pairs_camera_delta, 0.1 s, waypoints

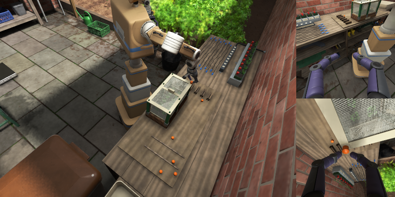R 341 -141 1166, 25 42 87, -54 -69 49, 20, tips 0 -18 146, 0 19 146. L 71 -793 1673, 35 93 -5, -90 32 -30, 38, tips 0 28 146, 0 -27 146. Base. Camera 1073, 4 -61 -79

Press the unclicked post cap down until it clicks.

R: position x=+0 y=-4 z=-3 rotation rx=+0.1 ry=-0.1 rz=+0.0 grip=-9 thumb thumb_x=+0 thumb_y=+5 thumb_z=+0 index index_x=+0 index_y=-5 index_z=+0 | L: position x=-1 y=+0 z=+1 rotation rx=-0.1 ry=+0.0 rz=-0.4 grip=+1 thumb thumb_x=+0 thumb_y=+1 thumb_z=-1 index index_x=+0 index_y=+0 index_z=+1 | base forward=+0 left=+1 turn_left=+0.0
